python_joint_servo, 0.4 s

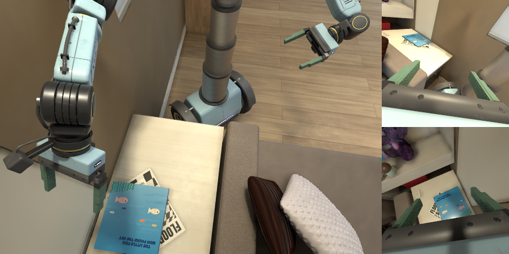R joints 3 46 20 71 20 -59 -146, 386 -744 1056, 35 -53 -77, -83 -56 1, 110. L joints 15 12 -21 56 89 -90 73, 325 68 936, -30 -91 -29, -95 28 11, 110. Torso joints 539. Camera 585 -574 1505, -37 24 -90, 58 82 -2
right.servo_j([0.049, 0.805, 0.355, 1.238, 0.353, -1.033, -2.553])
right.gripper.move(0.110)
left.servo_j([0.257, 0.213, -0.362, 0.981, 1.560, -1.577, 1.271])
left.gripper.move(0.110)
torso.move(0.539)

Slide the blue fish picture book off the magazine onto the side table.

right.servo_j([0.050, 0.805, 0.358, 1.244, 0.352, -1.039, -2.554])
left.servo_j([0.252, 0.216, -0.359, 0.996, 1.559, -1.579, 1.280])
torso.move(0.525)
